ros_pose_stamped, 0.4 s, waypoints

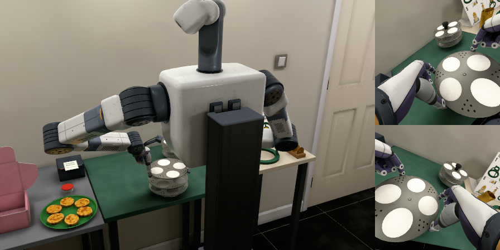R 426 -89 121, 5 26 -97, 99 -16 1, 54, tips 9 -1 125, 14 92 127, 6 45 63, -10 43 56, -22 42 51. L 463 64 120, -7 -25 -96, -95 30 0, 59, tips 10 7 124, 14 -92 125, 6 -44 71, -10 -40 63, -22 -39 57. Base. Camera -887 499 937, 84 -38 -39, -41 -91 1
right_pose: {position: {x: 0.4265, y: -0.0893, z: 0.1212}, orientation: {x: -0.756, y: -0.641, z: -0.105, w: 0.081}}
right_gripper: {position: 0.0542}
right_thumb: {thumb_x: 0.0089, thumb_y: -0.0009, thumb_z: 0.1254}
right_index: {index_x: 0.0144, index_y: 0.0915, index_z: 0.1269}
right_middle: {middle_x: 0.0064, middle_y: 0.0451, middle_z: 0.0628}
right_ring: {ring_x: -0.0099, ring_y: 0.0431, ring_z: 0.0561}
right_little: {little_x: -0.0218, little_y: 0.0420, little_z: 0.0512}
left_pose: {position: {x: 0.4632, y: 0.0636, z: 0.1201}, orientation: {x: 0.585, y: -0.800, z: 0.080, w: 0.105}}
left_gripper: {position: 0.0593}
left_thumb: {thumb_x: 0.0096, thumb_y: 0.0065, thumb_z: 0.1240}
left_index: {index_x: 0.0144, index_y: -0.0919, index_z: 0.1252}
left_middle: {middle_x: 0.0065, middle_y: -0.0437, middle_z: 0.0711}
left_ring: {ring_x: -0.0096, ring_y: -0.0405, ring_z: 0.0633}
left_little: {little_x: -0.0215, little_y: -0.0391, little_z: 0.0574}
base: {forward: 0.0000, left: 0.0000, turn_left: 0.000}

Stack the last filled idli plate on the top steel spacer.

right_pose: {position: {x: 0.4261, y: -0.0862, z: 0.1157}, orientation: {x: -0.758, y: -0.638, z: -0.107, w: 0.085}}
right_gripper: {position: 0.0394}
right_thumb: {thumb_x: 0.0147, thumb_y: 0.0038, thumb_z: 0.1268}
right_index: {index_x: 0.0154, index_y: 0.0874, index_z: 0.1275}
right_middle: {middle_x: 0.0065, middle_y: 0.0446, middle_z: 0.0629}
right_ring: {ring_x: -0.0101, ring_y: 0.0426, ring_z: 0.0556}
right_little: {little_x: -0.0211, little_y: 0.0411, little_z: 0.0519}
left_pose: {position: {x: 0.4621, y: 0.0602, z: 0.1159}, orientation: {x: 0.585, y: -0.799, z: 0.082, w: 0.107}}
left_gripper: {position: 0.0576}
left_thumb: {thumb_x: 0.0156, thumb_y: 0.0055, thumb_z: 0.1240}
left_index: {index_x: 0.0154, index_y: -0.0912, index_z: 0.1254}
left_middle: {middle_x: 0.0065, middle_y: -0.0437, middle_z: 0.0727}
left_ring: {ring_x: -0.0096, ring_y: -0.0405, ring_z: 0.0645}
left_little: {little_x: -0.0206, little_y: -0.0391, little_z: 0.0586}
base: {forward: 0.0000, left: -0.0001, turn_left: 0.000}
